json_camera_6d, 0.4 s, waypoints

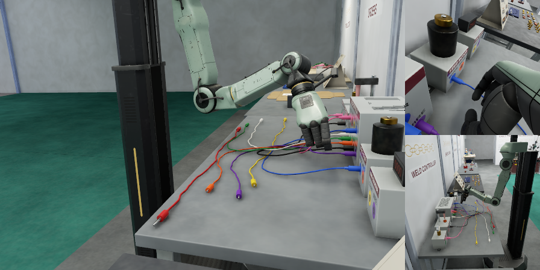R 352 35 937, 38 89 25, -26 36 -89, 10, tips 22 36 129, 24 77 130, 8 53 90, -13 48 79. Base. Camera 364, -5 -97 -25
{"arm": {"position": [0.352, 0.035, 0.937], "rotation": [0.886, -0.278, -0.371, -0.261, 0.363, -0.894], "gripper": 0.010, "thumb": [0.022, 0.036, 0.129], "index": [0.024, 0.077, 0.130], "middle": [0.008, 0.053, 0.090], "ring": [-0.013, 0.048, 0.079]}, "base": [0.000, 0.000, 0.000]}

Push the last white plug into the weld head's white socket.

{"arm": {"position": [0.348, -0.018, 1.079], "rotation": [0.950, -0.293, -0.109, -0.002, 0.342, -0.940], "gripper": 0.010, "thumb": [0.022, 0.036, 0.129], "index": [0.023, 0.077, 0.130], "middle": [0.007, 0.052, 0.090], "ring": [-0.013, 0.048, 0.079]}, "base": [0.000, 0.000, 0.000]}
